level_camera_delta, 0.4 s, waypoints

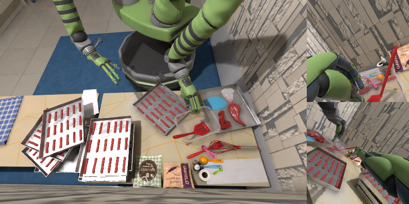R -290 636 524, 24 93 -29, 58 -38 -72, 31, tips 62 122 85, 27 162 112, 4 173 119. L 115 651 325, 19 90 -39, -41 43 81, 35, tips 15 -16 146, 23 -66 144, 6 -66 144. Camera 1117, -8 87 49, 100 9 0

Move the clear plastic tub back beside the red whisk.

R501500500500500500499i500499500m499501500 L498509503498499499499t500500500i500501500m500501500
